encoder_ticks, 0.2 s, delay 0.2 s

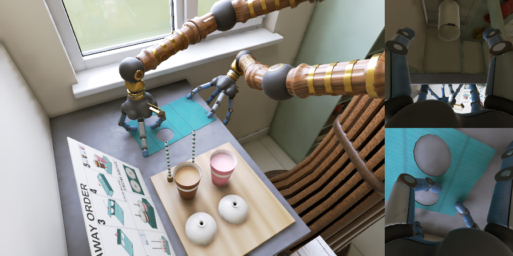R joints 28 65 -88 69 66 -82 34, 786 -148 866, 0 0 -100, 99 14 0, 52, tips 0 -36 166, 143 0 160, 0 36 165, -146 0 158. L joints -42 57 -88 49 28 -100 87, 502 -317 809, 59 39 -71, -81 31 -50, 195, tips 0 110 179, 110 0 179, 0 -110 179, -110 0 179. Torso joints 433. Base. Camera 628 514 1585, -4 -67 -74, -100 5 1
2362,2784,1043,2830,2794,1109,2437,52,0,-36,166,143,0,160,0,36,165,-146,0,158,1572,2693,1051,2607,2369,909,3035,195,0,110,179,110,0,179,0,-110,179,-110,0,179,433,0,0,2048

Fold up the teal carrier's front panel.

2250,2805,1085,2645,2847,1090,2352,52,0,-36,165,147,0,157,0,36,165,-146,0,157,1604,2684,1060,2632,2381,939,3024,185,0,110,179,110,0,179,2,-87,185,-73,4,187,432,0,0,2048
